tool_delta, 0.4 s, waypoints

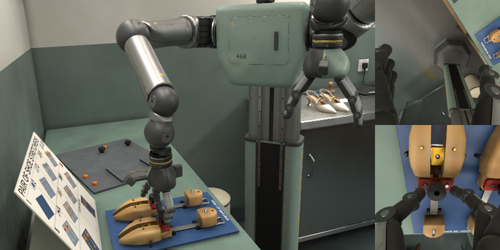R -87 509 882, -2 100 5, -41 -6 91, 37, tips 0 -28 145, 23 102 129, 0 27 146, -23 102 129. L 289 222 780, 0 100 0, -89 0 45, 126, tips 0 76 145, 23 -74 147, 0 -74 147, -23 -74 147. Base. Camera 1429, -1 29 96, 100 4 0

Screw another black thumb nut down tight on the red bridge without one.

R500500500500507391501t500500500i500500500m500500500r500500500 L500500500500500500500 B500500500
